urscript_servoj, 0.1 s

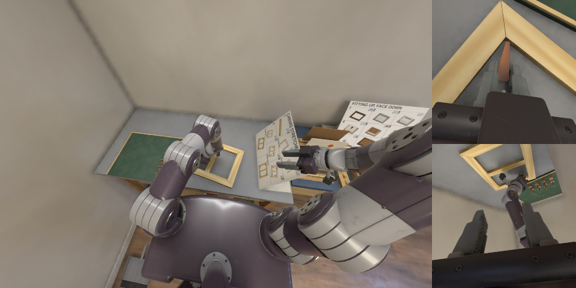R joints 41 1 19 129 -128 -59 37, 326 -217 366, 30 63 -72, -90 44 1, 52. L joints -16 75 12 79 134 -46 -16, 421 206 25, -17 59 -79, 96 27 0, 19. Torso joints 879. Base. Camera 13 10 883, 55 9 -83, 15 -99 0
servoj([0.7075, 0.0095, 0.3365, 2.2451, -2.2360, -1.0308, 0.6432]) # right
rq_move(115) # right
servoj([-0.2818, 1.3105, 0.2140, 1.3752, 2.3352, -0.8110, -0.2815]) # left
rq_move(203) # left
set_torso([0.879])
set_base([0.000, 0.000, 0.0000])

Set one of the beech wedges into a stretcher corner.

servoj([-0.2745, 1.3086, 0.2181, 1.3789, 2.3247, -0.8059, -0.2768]) # left
rq_move(255) # left
set_base([0.000, 0.000, 0.0001])
